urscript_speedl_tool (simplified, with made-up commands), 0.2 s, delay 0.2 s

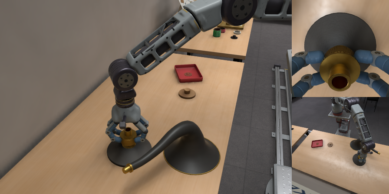R -75 620 697, 1 100 1, -100 1 4, 42, tips 19 -30 131, 18 28 130, -18 28 131, -18 -29 131. Camera 677, -1 54 84, 100 2 0

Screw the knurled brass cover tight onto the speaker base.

speedl(in_tool([-0.002, 0.000, 0.000, -0.01, 0.01, 2.02]), a=5)
rq_move(200)
set_thumb([0.000, 0.000, 0.000])
set_index([0.000, 0.000, 0.000])
set_middle([0.000, 0.000, 0.000])
set_ring([0.000, 0.000, 0.000])
